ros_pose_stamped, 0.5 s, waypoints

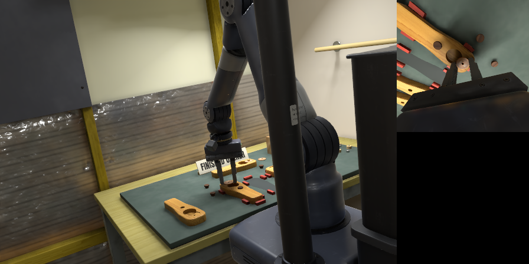R 412 0 50, -1 -1 -100, 57 82 -1, 30. Base. Camera -515 540 437, 88 -44 -20, -47 -87 -15
pose: {position: {x: 0.4116, y: -0.0005, z: 0.0503}, orientation: {x: -0.300, y: -0.954, z: 0.007, w: 0.000}}
gripper: {position: 0.0295}
base: {forward: 0.0000, left: 0.0000, turn_left: 0.000}

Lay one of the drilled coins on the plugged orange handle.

pose: {position: {x: 0.4106, y: 0.0021, z: 0.0524}, orientation: {x: -0.296, y: -0.955, z: 0.007, w: 0.001}}
gripper: {position: 0.0445}
base: {forward: 0.0000, left: 0.0001, turn_left: 0.000}
